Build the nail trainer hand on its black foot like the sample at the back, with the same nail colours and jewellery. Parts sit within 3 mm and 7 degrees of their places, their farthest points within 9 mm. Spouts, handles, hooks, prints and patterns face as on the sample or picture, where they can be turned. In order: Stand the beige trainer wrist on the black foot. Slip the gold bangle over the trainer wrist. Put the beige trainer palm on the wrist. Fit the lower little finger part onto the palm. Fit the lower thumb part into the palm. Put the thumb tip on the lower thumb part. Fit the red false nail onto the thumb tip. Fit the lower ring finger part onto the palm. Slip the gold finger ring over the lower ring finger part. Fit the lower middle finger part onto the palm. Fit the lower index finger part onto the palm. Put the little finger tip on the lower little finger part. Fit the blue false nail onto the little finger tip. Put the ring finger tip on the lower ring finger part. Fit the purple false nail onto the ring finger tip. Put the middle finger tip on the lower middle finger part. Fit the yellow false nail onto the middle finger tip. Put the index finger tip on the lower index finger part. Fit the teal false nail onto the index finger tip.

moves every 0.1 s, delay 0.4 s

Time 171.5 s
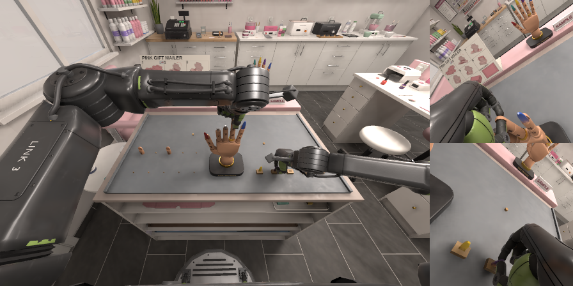C546 R564626335501600500510500600000t517538606i519552608m507544568r490540561l479539555e624556271 L514576346497599513515513402000t516464605i519445609m506455563r490458556l478458551e442532310 E499546

Rr499501498 L498499498
hold
Rt503517489m500501499r499501499l500501499
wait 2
L499499499t501497498i501503498
Lt501500500i500501500
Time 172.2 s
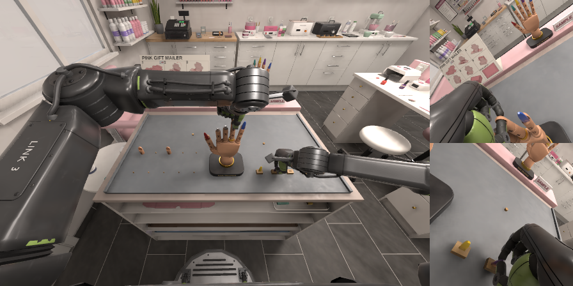C546 R564626335501600500510499600000t517538606i519552608m507545563r490542556l478541551e624556271 L514576346497599513514513402000t517465605i519445609m506455563r490458556l478458551e442532310 E499546

L499498499t500502500i500498500
R499498498 L499497499t500505501i499496500
R499491499 Lt500509501i499489499m500501503r500501502l500501501
R499482499 L499496499t500508502m500502506r501503503l501503503
R497471498 L499490498t500502500i499494499m500502507r500501506l500502504
R494461497 L497483498t501499500m500501507r500501504l501502506e500490497
R488456496e498483503 L490483501500501500500i500501500m500500505r500500503e493488496
R481457494501500499500e495482509 L481488504r500500502l501500504e483494497
R473458492502499499500e492483514 L469503506501501500500m500499502r500500502l500500502
